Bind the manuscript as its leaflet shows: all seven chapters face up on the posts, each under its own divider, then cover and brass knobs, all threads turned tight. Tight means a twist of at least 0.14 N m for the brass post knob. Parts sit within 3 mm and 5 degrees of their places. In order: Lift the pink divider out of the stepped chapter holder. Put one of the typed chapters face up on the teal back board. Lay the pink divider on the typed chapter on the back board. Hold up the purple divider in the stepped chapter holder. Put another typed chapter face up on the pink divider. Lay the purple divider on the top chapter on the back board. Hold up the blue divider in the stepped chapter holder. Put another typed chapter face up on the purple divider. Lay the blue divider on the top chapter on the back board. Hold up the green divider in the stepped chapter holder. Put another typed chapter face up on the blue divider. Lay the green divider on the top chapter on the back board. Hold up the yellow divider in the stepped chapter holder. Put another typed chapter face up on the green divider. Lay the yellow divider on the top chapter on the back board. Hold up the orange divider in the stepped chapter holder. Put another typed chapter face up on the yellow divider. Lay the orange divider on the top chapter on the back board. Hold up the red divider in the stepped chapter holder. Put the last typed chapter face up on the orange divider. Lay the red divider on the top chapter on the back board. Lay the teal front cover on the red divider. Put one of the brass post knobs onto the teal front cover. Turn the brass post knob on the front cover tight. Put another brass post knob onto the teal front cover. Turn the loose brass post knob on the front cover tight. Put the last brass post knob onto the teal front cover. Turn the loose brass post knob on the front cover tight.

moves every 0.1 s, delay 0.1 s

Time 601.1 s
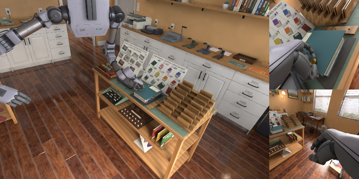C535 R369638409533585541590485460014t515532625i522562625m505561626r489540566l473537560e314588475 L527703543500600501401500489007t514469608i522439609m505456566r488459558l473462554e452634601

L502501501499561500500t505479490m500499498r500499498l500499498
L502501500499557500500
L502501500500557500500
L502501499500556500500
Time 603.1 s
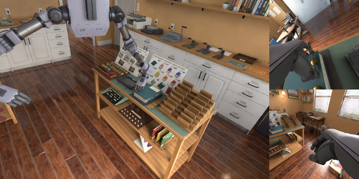C535 R370638410533585541590485459014t515532625i522562625m505561626r489540566l473537560e314588475 L527702543500600501547499588011t516472609i522437610m505455563r488457555l472461551e498623623

L499499500499441499500t499503500i500495501m500502507r500503507l500502505
L499500500499444499500i500500501m500500506r500501506l500501505
L499500500500443499500m500500504r500500504l500500504
L499500500501443498500m500499503r500500503
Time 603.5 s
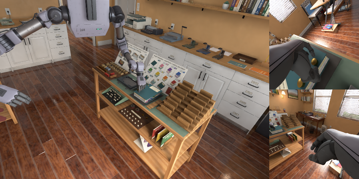C535 R369638410533585541590485459014t515532625i522562625m505561626r489540566l473537560e314588475 L528702543499600500464499593020t515478609i523429610m505457571r489460563l473463557e476626627

L499500499501442498500r500500502
L499500499500441498500l500500501
L499500500501439499500m500500501
L499500500501438499500t500499500i500502500
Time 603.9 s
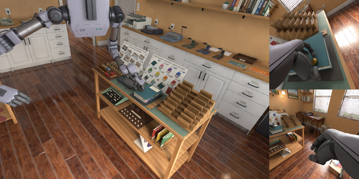C535 R369638409533585541590485459014t515532625i522562625m505561626r489540566l473537560e314588475 L527702543499600500412499547019t515477609i523430610m505456573r489460566l473462559e456631613

L499500499501437499500i500502499
L499501499501439499500t501493498i500506497m500500498r500500498l500500499
L499501499502445500500t500498500i500501500m500499500r500500501l500501500
L500501500502454500500t501497499i500503499m500500499r500500499l500500499
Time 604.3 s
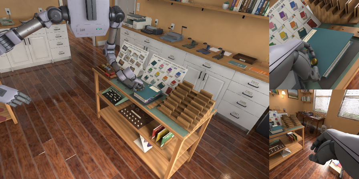C535 R369638409533585541590485459014t515532625i522562625m505561626r489540566l473537560e314588475 L527703543500600498413499451016t515475608i523433608m505456574r489460566l473462559e453636593

L500500500502466500500t500503501i500498502m500500501r500500501l500500501
L500500500502476500500t500501500i500501500
L499500500501486501500t500493498i499507498m500500499r500500499l500500499
L500500500t500498500i500502500m500500501r500500501l500500499
